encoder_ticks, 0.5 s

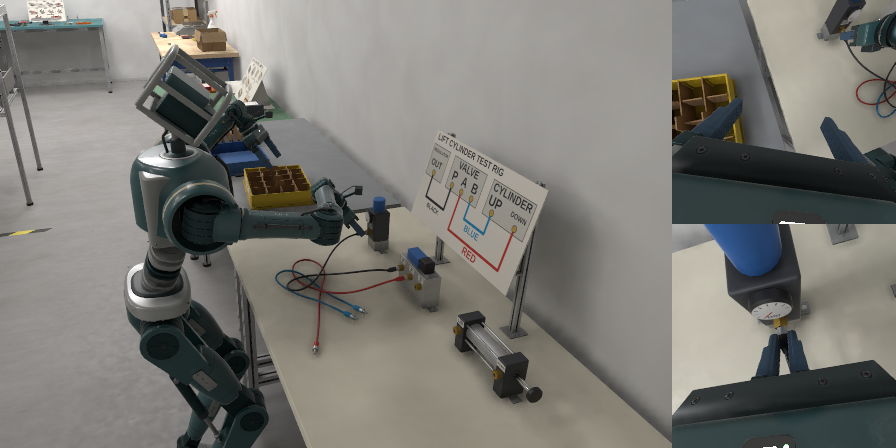R joints 79 6 -91 81 -138 79 81, 575 47 68, 61 0 -79, 0 -100 0, 13. L joints 2 64 36 129 -91 99 2, 371 359 233, 52 -28 -81, -48 -88 -1, 110. Torso joints 386. Base. Camera -82 -1496 907, 31 84 -44, 94 -34 1
2950,2111,1017,2972,481,2942,2968,13,2074,2780,2455,3520,1017,3170,2072,110,386,0,0,2048

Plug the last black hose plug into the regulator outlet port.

2950,2110,1018,2967,483,2941,2965,28,2074,2780,2455,3520,1017,3170,2072,110,386,0,0,2048
